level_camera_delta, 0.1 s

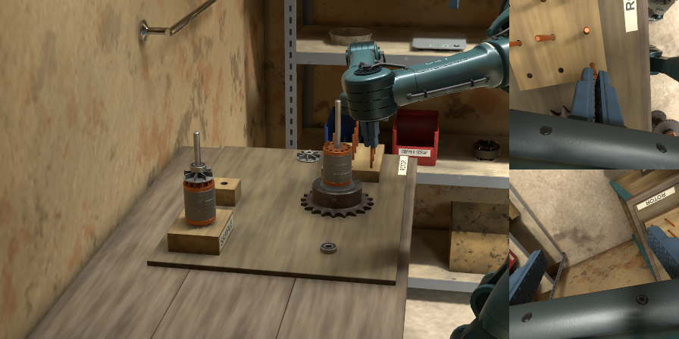R 472 385 1991, 0 100 0, -45 0 -89, 110. L 243 654 1768, 13 97 19, 83 0 -56, 5. Base. Camera 1579, -1 38 93, 100 2 0

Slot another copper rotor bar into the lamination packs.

L500497500500500500496
